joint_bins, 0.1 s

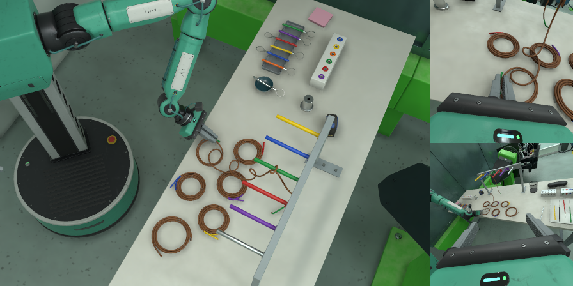R joints 57 24 -26 115 -96 80 4, 550 -27 1291, 20 88 -44, 93 -31 -20, 110. L joints -7 93 -48 124 -1 -68 -48, 369 599 877, 49 59 -64, 77 -64 0, 6. Torso joints 717. Camera 1164 370 2454, -44 13 -89, 31 95 -1

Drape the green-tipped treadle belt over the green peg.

128 128 128 128 128 128 128 255 130 139 130 134 134 131 128 0 128
